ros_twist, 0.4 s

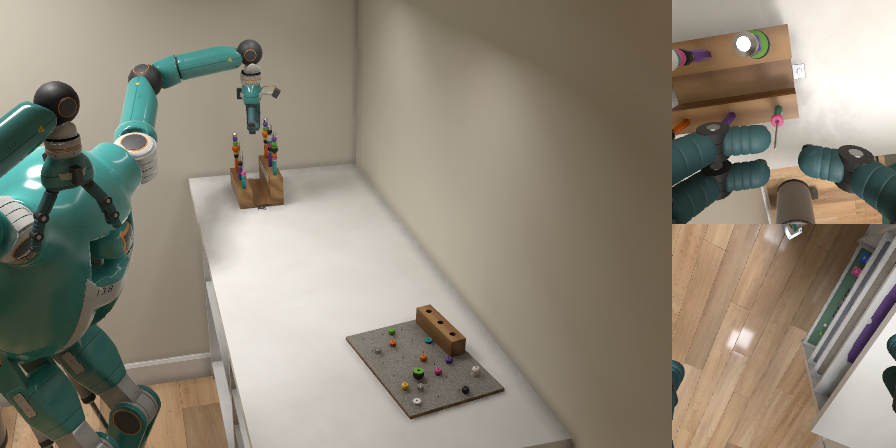R 278 -284 1166, -1 0 -100, 47 88 0, 126, tips 0 -75 146, 12 74 147, -12 74 147. L 208 671 1036, 0 0 -100, 35 -94 0, 15, tips 0 17 129, 12 -16 130, -12 -15 130. Base. Camera 1095 -1332 1772, -27 86 -43, 95 30 0

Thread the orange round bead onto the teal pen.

right_twist: {linear: {x: 0.000, y: 0.000, z: 0.000}, angular: {x: 0.00, y: 0.00, z: 0.00}}
right_gripper: {position: 0.126}
right_thumb: {thumb_x: 0.000, thumb_y: 0.000, thumb_z: 0.000}
right_index: {index_x: 0.000, index_y: 0.000, index_z: 0.000}
right_middle: {middle_x: 0.000, middle_y: 0.000, middle_z: 0.000}
left_twist: {linear: {x: 0.175, y: -0.170, z: -0.017}, angular: {x: 0.00, y: 0.01, z: 0.65}}
left_gripper: {position: 0.014}
left_thumb: {thumb_x: 0.000, thumb_y: -0.001, thumb_z: 0.002}
left_index: {index_x: 0.000, index_y: 0.000, index_z: 0.000}
left_middle: {middle_x: 0.000, middle_y: 0.000, middle_z: 0.000}
cmd_vel: {linear: {x: 0.000, y: 0.000}, angular: {z: 0.000}}
